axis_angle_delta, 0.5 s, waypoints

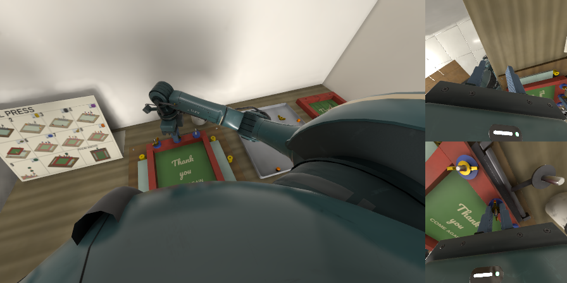R 502 -102 892, 0 -1 -100, 84 -54 0, 17. L 318 351 1036, -1 0 -100, 71 -71 -1, 45. Base. Head -31 53. Camera 93 -38 1365, 52 -31 -80, -51 -86 0

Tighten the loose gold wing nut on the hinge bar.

right position: -0.1 -0.1 -0.1; rotation: 0.01 -0.02 -1.00 0.7; gripper: 5.1
left position: 0.0 0.0 0.0
base: 0.0 0.0 0.0
